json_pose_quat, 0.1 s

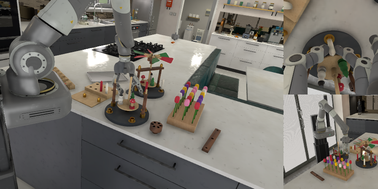R 526 172 93, 8 -4 -100, 89 -45 9, 9, tips 0 -15 174, 30 95 177, 0 17 177, -30 94 176. Base. Camera -23 -698 569, 56 71 -43, 82 -56 14
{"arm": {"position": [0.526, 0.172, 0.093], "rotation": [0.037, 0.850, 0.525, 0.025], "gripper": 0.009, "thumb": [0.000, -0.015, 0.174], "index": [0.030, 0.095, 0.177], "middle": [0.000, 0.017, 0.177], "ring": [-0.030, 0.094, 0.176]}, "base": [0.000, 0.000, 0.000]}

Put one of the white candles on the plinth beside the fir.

{"arm": {"position": [0.525, 0.171, 0.091], "rotation": [0.036, 0.850, 0.525, 0.024], "gripper": 0.012, "thumb": [0.000, -0.017, 0.174], "middle": [0.000, 0.019, 0.177], "ring": [-0.030, 0.095, 0.176]}}
